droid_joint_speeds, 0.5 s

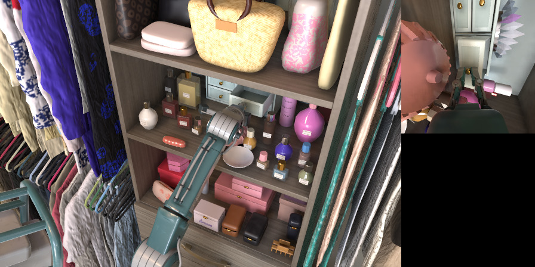R joints 6 18 45 14 49 77, 660 -25 1463, 93 9 -36, 35 3 93, 10. Base. Camera -197 -336 2154, 67 35 -66, 45 -89 -2

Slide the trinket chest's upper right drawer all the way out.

[0.00, -0.04, 0.04, 0.00, 0.00, -0.01, 0.64, 0.000, 0.000, 0.000]
